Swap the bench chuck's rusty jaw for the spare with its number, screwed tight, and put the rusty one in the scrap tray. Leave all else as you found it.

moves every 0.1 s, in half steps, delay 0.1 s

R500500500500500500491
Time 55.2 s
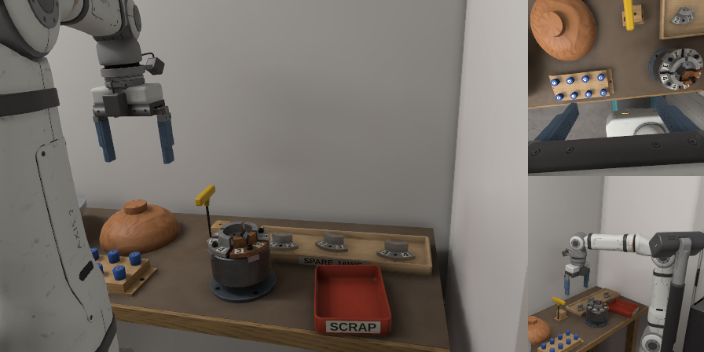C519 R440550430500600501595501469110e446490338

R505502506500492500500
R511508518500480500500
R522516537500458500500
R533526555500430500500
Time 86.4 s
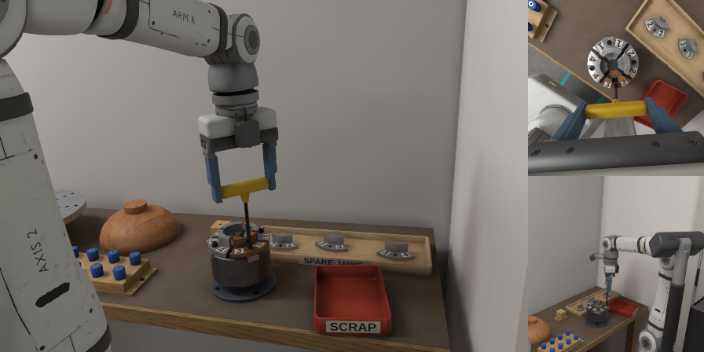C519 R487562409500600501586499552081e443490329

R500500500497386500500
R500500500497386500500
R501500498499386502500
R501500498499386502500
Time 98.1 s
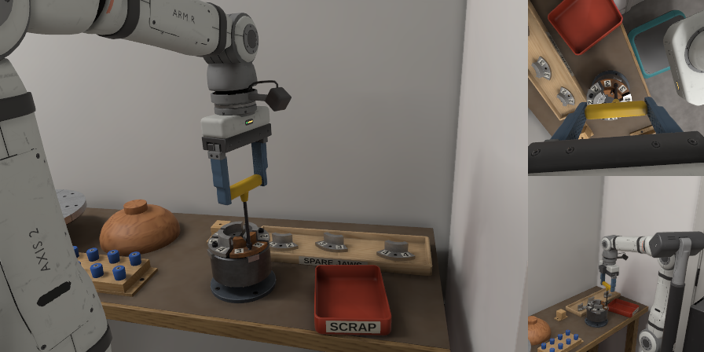C519 R486561409500600500450500414081e443490329

R498500499500386500500
R498500499500386503500
R500500497500386503500
R498500499499386502500
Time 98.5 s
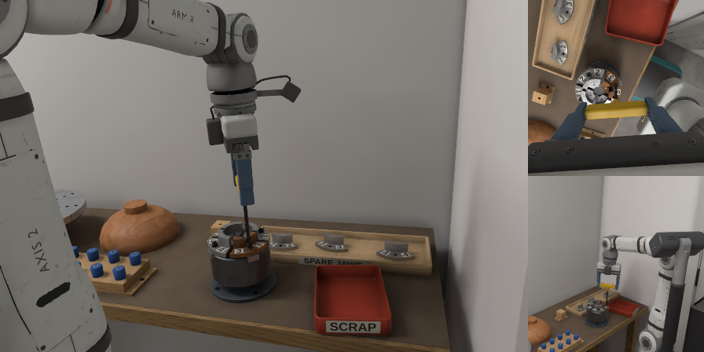C519 R486561409500600500528500404081e443490329

R498500499499386502500
R501500498499386502500
R501500498499386502500
R500500497499386502500
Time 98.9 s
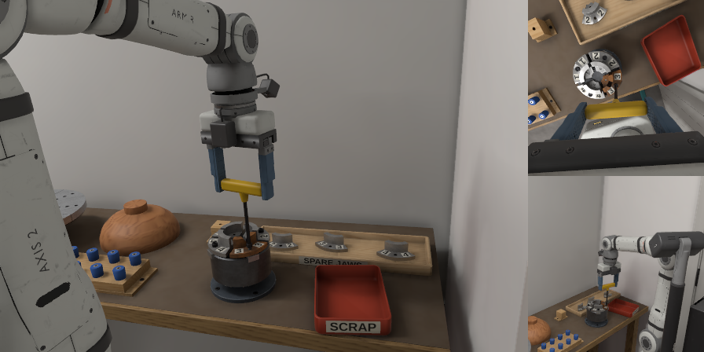C519 R486561409500600500593500464081e443490329

R498500499499386502500
R501500498499386502500
R501500498499386502500
R501500498499386502500
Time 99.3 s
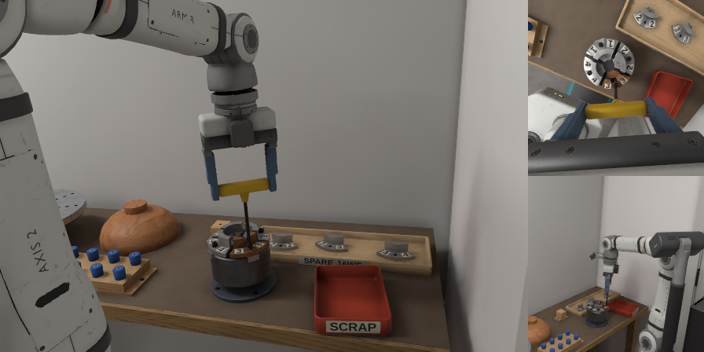C519 R487561409500600501594500534081e443490329

R500500500499386502500
R500500500499386502500
R500500500499386502500
R500500500500386500500
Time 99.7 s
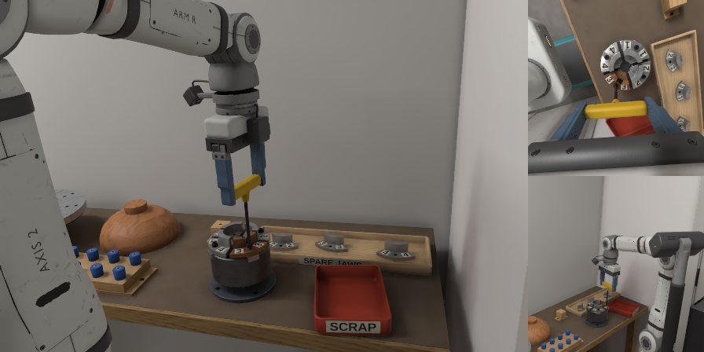C519 R487561409500600500540500592081e443490329

R500500500500386500500
R500500500500386500500
R500500500499390502500
R500500500499410502500
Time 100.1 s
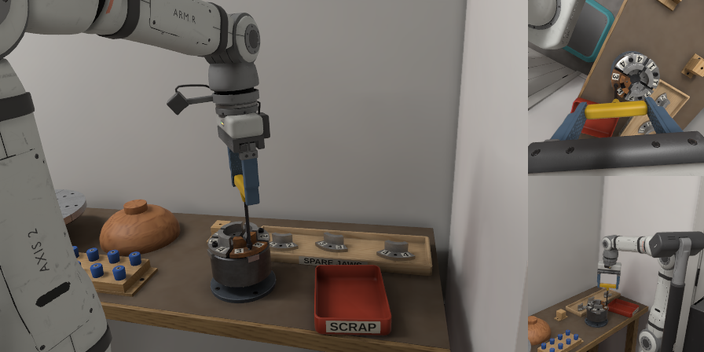C519 R487561409500600500452500588081e443490329

R500500500500434500500
R500500500500464500500
R500500500500486500500
hold
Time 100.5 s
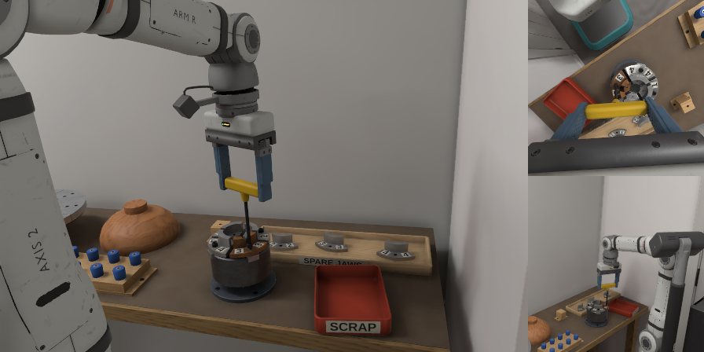C519 R487561409500600500427500569081e443490329

hold
R500486500
R499472504500502500500
R492462524500512500500
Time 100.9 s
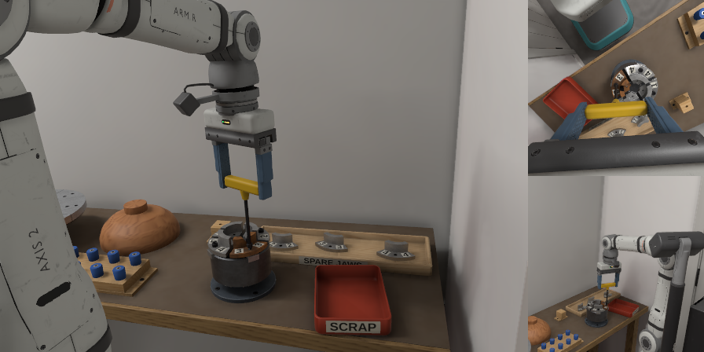C519 R487559410500600500428500569081e443490329

R484462548500524500500
R474476573498536499500
R469492590500544500500
R466506597500550500500
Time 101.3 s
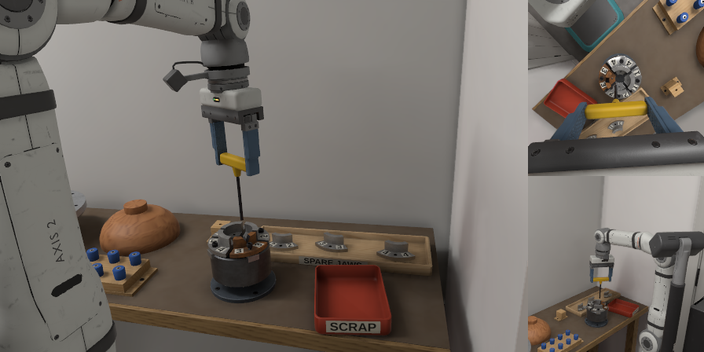C519 R482553423500600500446500584081e448490338

R466512597500554500500
R464520596501556498500
R467524596503558500500
R468530594503556500500
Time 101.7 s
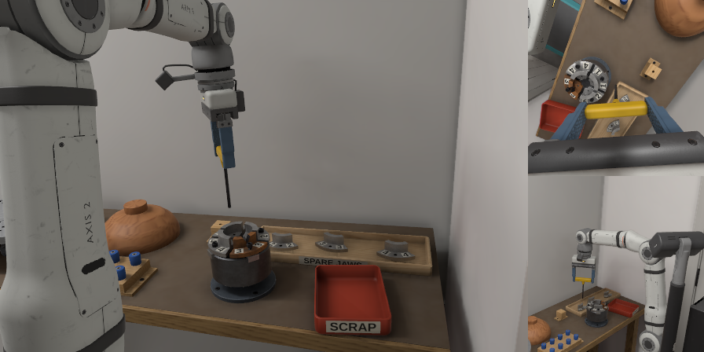C519 R476556441500600499477501597081e451491351

R469536590502554501500
R470544583500548500500
R474550571500540500500
R485544546501526498500
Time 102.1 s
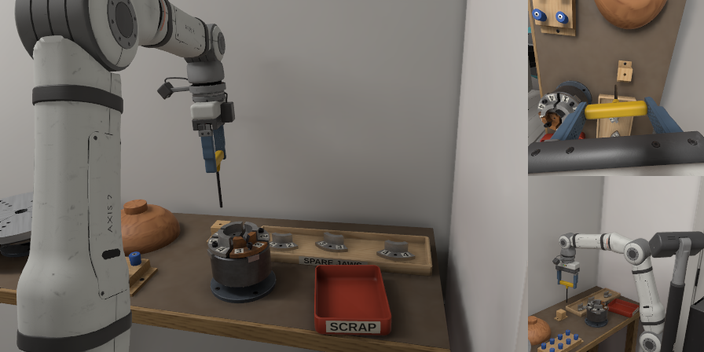C519 R469564459500600499514501599081e452495367

R493534522503516500500
R496516505
R500506500
R500500500
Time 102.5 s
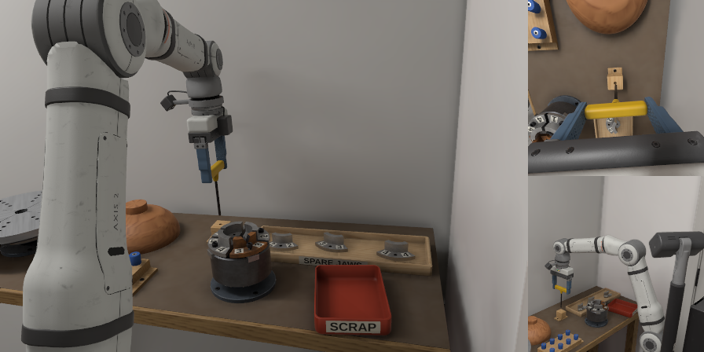C519 R468570463500600500524500597081e453498374

hold
R498500499
R500510497
R501520496
R500524497
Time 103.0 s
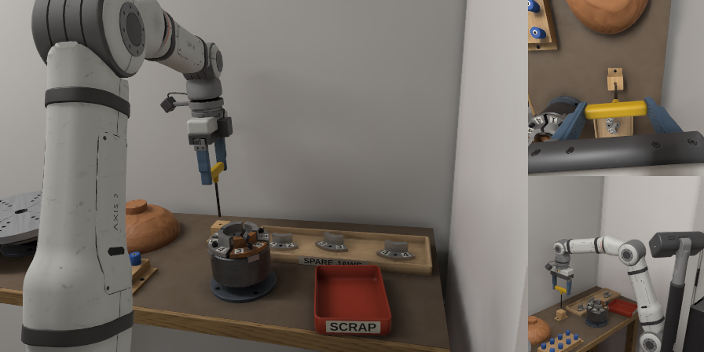C519 R468571463500600500524500597081e453497374

R500520500
R500516500
R500512500
hold
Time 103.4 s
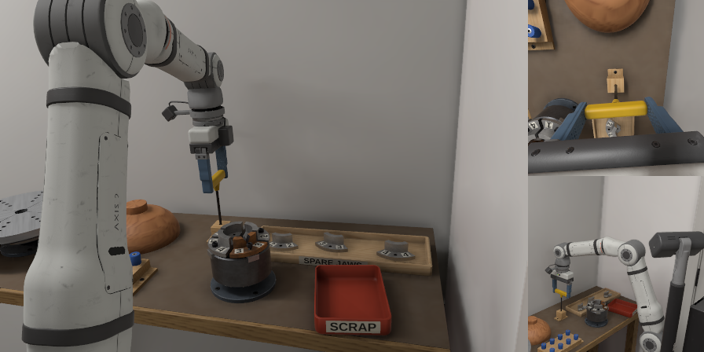C519 R468576463500600500524500597081e453498374

hold
hold
R501508498
R501518498
R500528500
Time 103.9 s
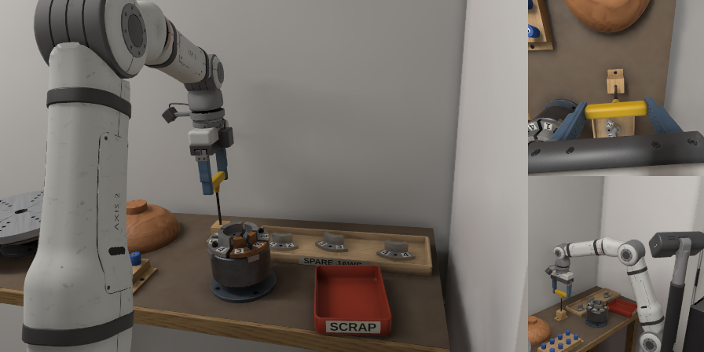C519 R468577463500600500524500597081e453498375

R500530500
R498528499
R500518500
R500508500
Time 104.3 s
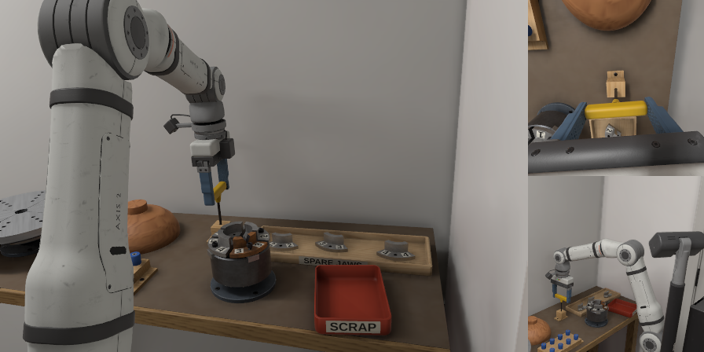C519 R468583463500600500524500597081e453498376

hold
hold
R500500500500500500515
hold
hold
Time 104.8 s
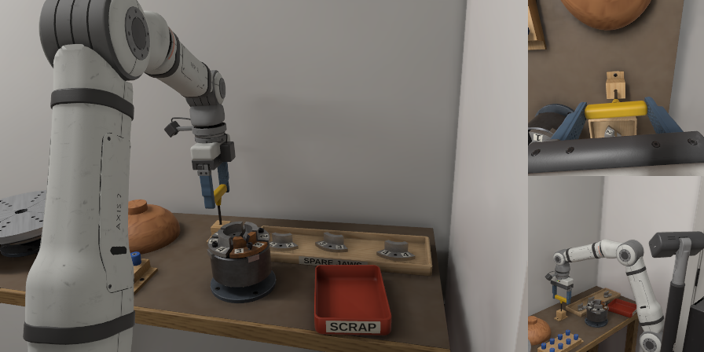C519 R468584463500600500524500597081e453499376

hold
hold
hold
R498498499
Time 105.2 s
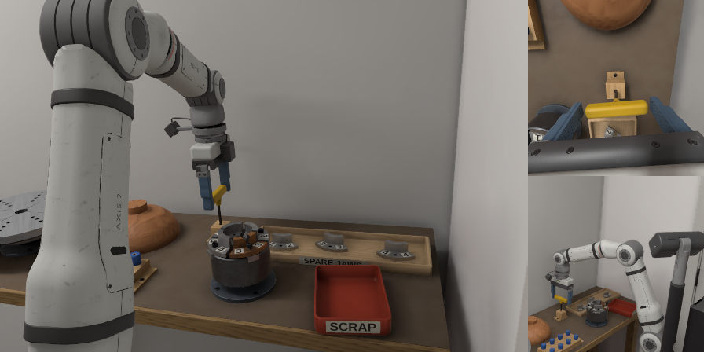C519 R468584463500600500524500597096e453499376

R498484499
R500470500
R500462500
R500464500
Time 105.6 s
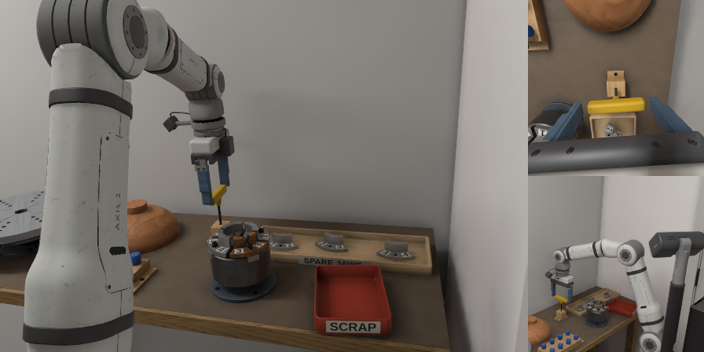C519 R468580463500600500524500597096e453498375

R500476500
hold
hold
hold
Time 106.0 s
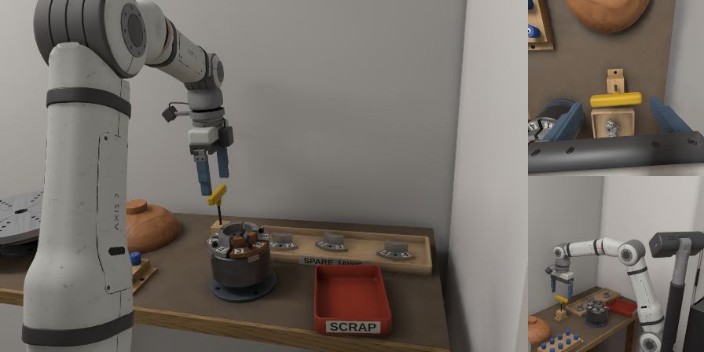C519 R468576463500600500524500597096e453498374

R504498485500512500460
R509494469500528500460
R518490446500554500460
R525492431500578500460
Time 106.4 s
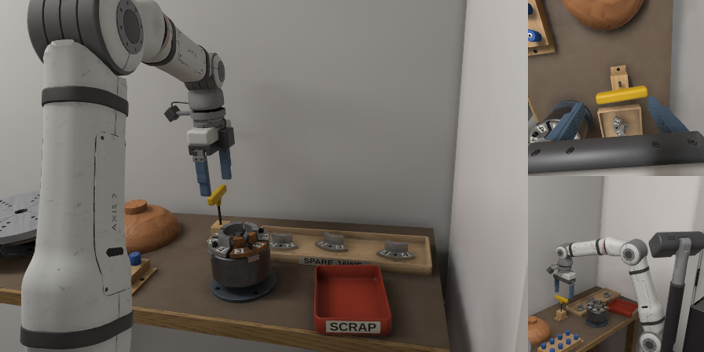C519 R470575457500600500542500591082e453496369

R524492425500594500460
R523492427500600500460
R522494431498600499460
R523496434498600499466
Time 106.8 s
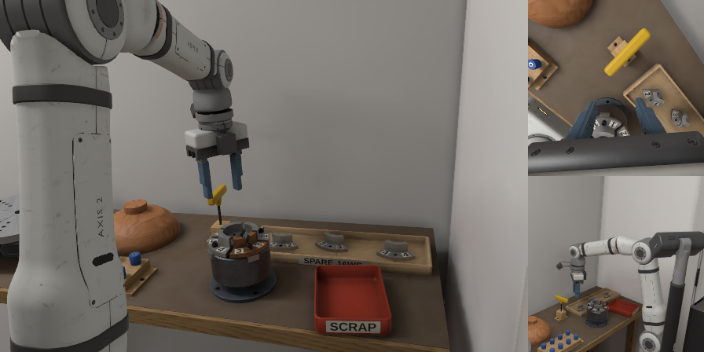C519 R474574444500600501586500550051e452493359

R521498436498600499500
R521498436500602500500
R521500433500602500500
R522504431500600500500
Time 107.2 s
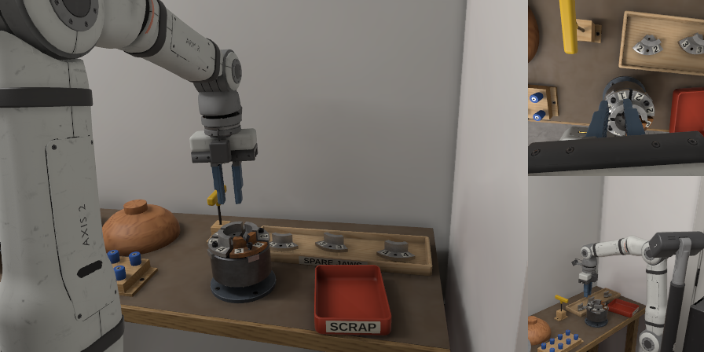C519 R479574431500600501598500480021e450491348

R523510427498600499500
R525518428498596499500
R518528443498576499500
R512536464500552500500
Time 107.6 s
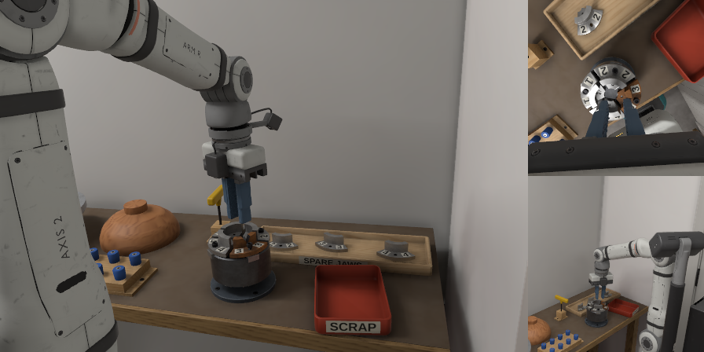C519 R483577416500600500563500422021e447490337

R505534484500526500500
R502526494
hold
R500504500
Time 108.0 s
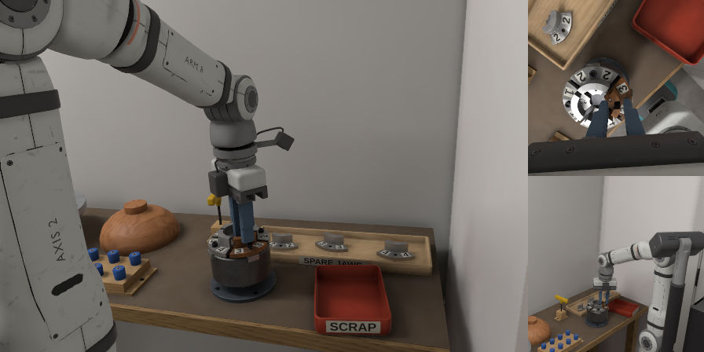C519 R484583413500600500549500413021e447490336

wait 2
R500502500
hold
R500502500
hold
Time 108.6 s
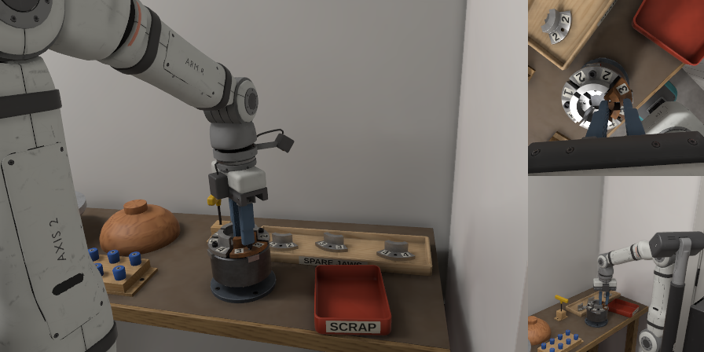C519 R484583413500600500549500413021e447490336

hold
hold
R500500500500500500479
hold
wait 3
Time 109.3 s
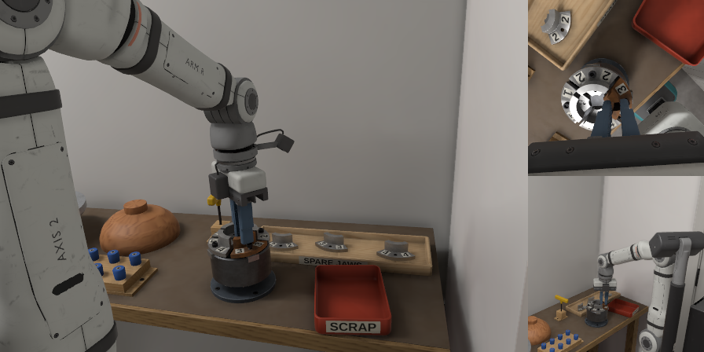C519 R485583413500600500549500413011e447490336

hold
R499498502
R499486502
R499468502
R502440501
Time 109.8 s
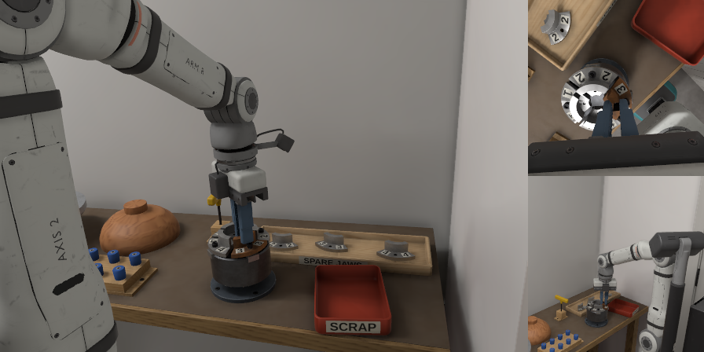C519 R485583413500600500549500413010e447490336

R508420499
R527424491
R548446484
R571484476
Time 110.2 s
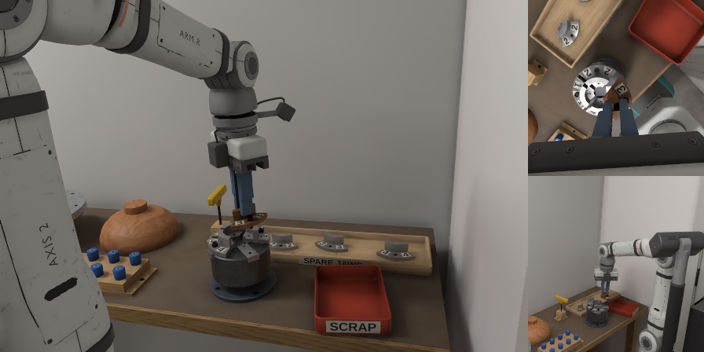C519 R487569412500600500549500413010e445490332

R585520472
R587548471
R583560473
R578566474
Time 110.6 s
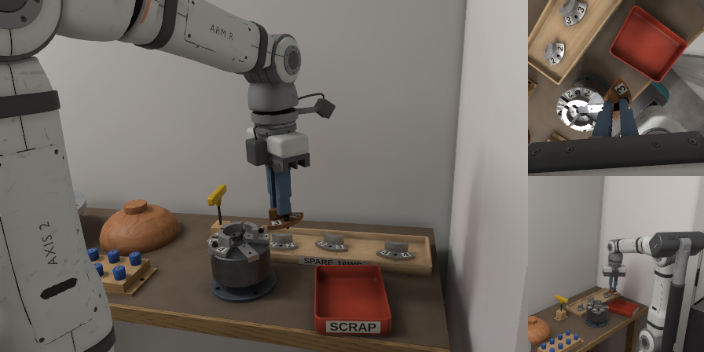C519 R503571407499600500549501413010e447490336

R575568474
R571570476
R564568479
R548552484
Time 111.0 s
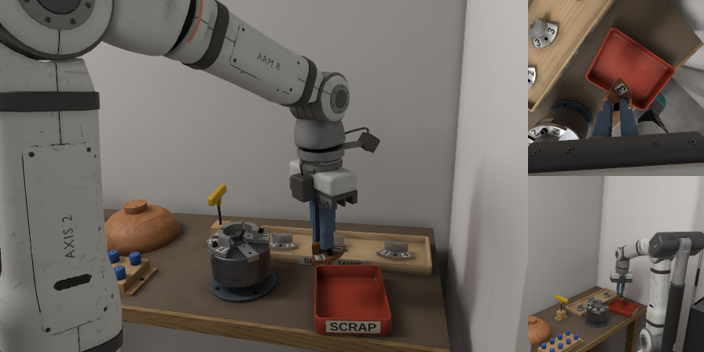C519 R518584402500600500549500413010e456491344

R530534487
R513516493
hold
hold
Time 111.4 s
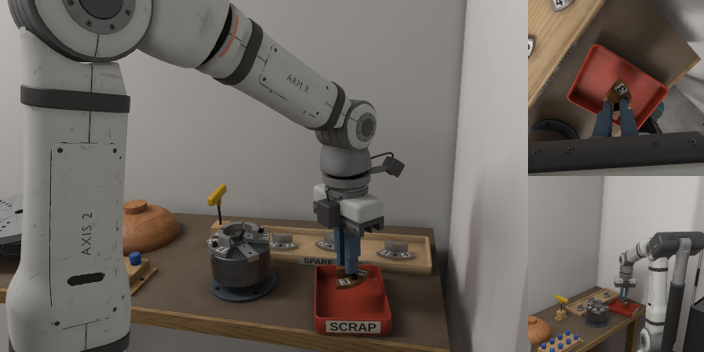C519 R526592399500600500549500413010e462492348

hold
R499510502
R499524502
R500540500
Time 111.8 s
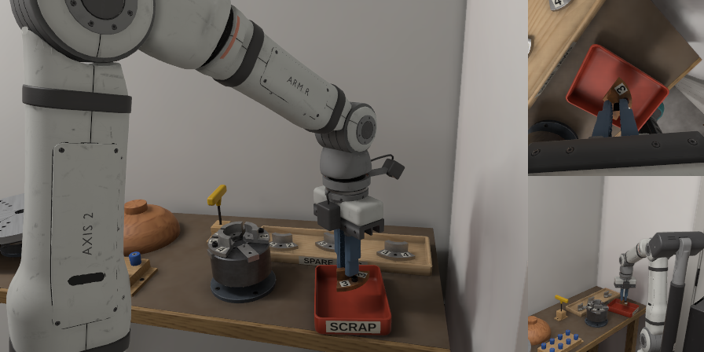C519 R525594399500600500549500413010e462492348

R500544500
R500536500
R500524500
R500510500
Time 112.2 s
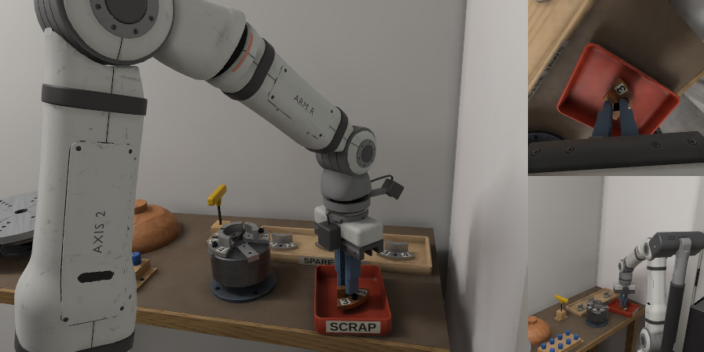C519 R526602399500600500549500413010e466493351

hold
hold
R500502500500500500510
R500502500500500500504
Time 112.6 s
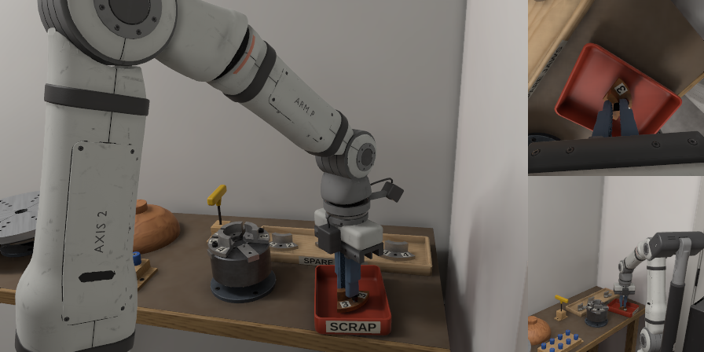C519 R526603399500600500549500413010e466493351

hold
R500492500499502502500
R499476502499506502500
R499462527500518500500
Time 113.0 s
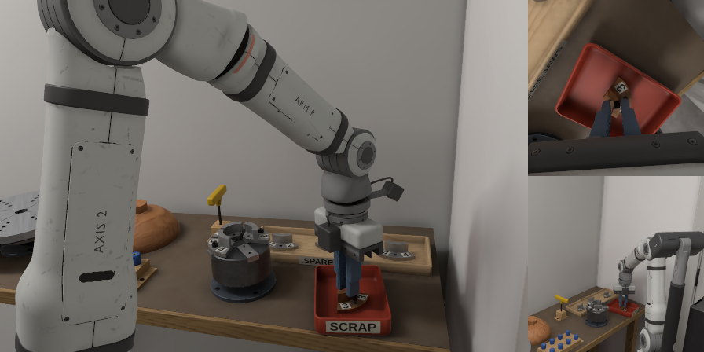C519 R526601399500600500548500412014e466493351

R499458560501536498500
R502468590500554500500
R501482604500568500500
R502494610500574500500
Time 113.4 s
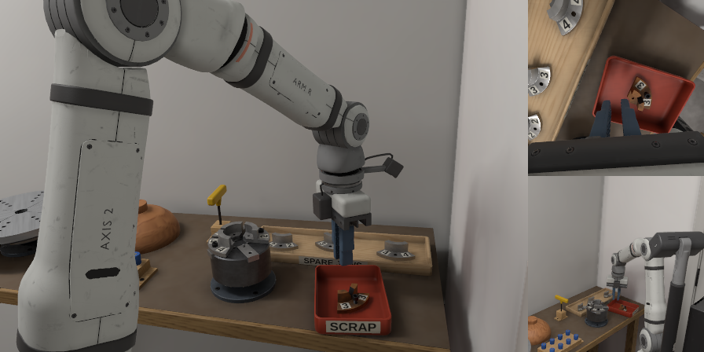C519 R526594413500600500521500402014e466493354

R501500611501576498500
R502504610501572498500
R500508606501566498500
R500508586502550501500
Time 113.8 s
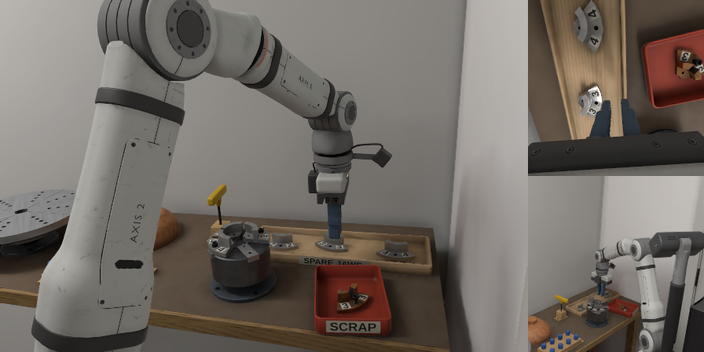C519 R526594435500600499469500405014e472499367

R499506560502530501500
R500502530503514500500
hold
R502500501
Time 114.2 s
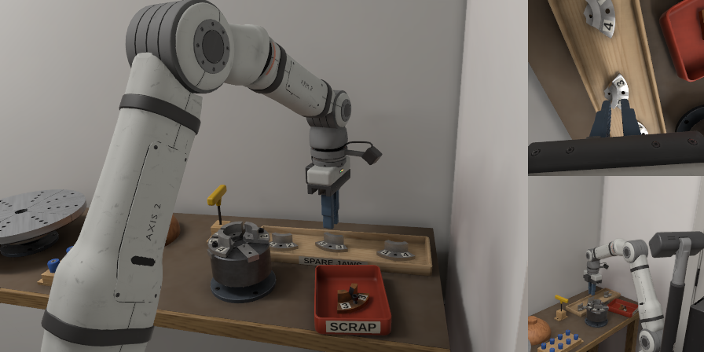C519 R526595447500600500451500413014e476503377

R501500498500500500500
R500500500
R500500500500500500508
R501506498
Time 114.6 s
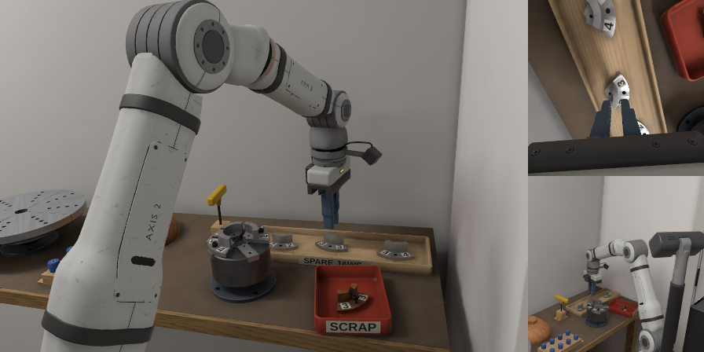C519 R526595447500600500451500413014e476503377

R502514497
R502526497
R502534497500502500500
R501534498
